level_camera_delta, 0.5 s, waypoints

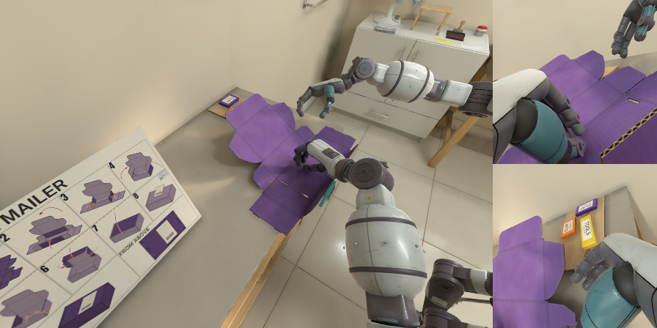R 268 542 778, -39 48 -78, -81 22 55, 67, tips 21 14 153, 30 102 154, 5 102 154. L 212 588 544, -27 89 37, 53 46 -71, 3, tips 22 -47 153, 30 -70 155, 6 -71 154. Base. Camera 1416, 2 74 68, 100 -2 0

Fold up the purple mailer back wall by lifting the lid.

R481498505469524482503t500499500i500501500m500501500 L500509498499500500517t496517503i500500500m500501499 B500500500
